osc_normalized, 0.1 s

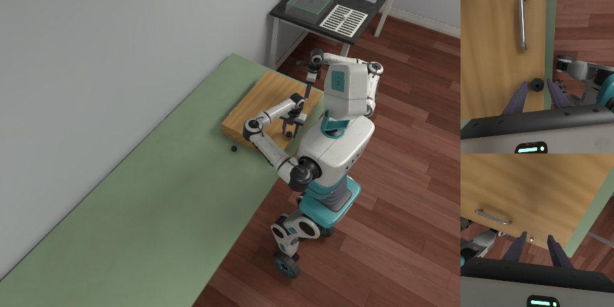R 413 -387 177, 0 0 -100, 41 -91 0, 56. L 327 -112 116, 0 0 -100, -95 -30 0, 52. Base. Camera -254 994 1621, 39 -43 -81, -73 -68 0

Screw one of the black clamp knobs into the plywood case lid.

[0.000, 0.000, 0.000, 0.000, 0.000, 0.000, 0.13, 0.000, 0.000, 0.000, 0.000, 0.000, 0.000, 0.29, 0.000, 0.000, 0.000]
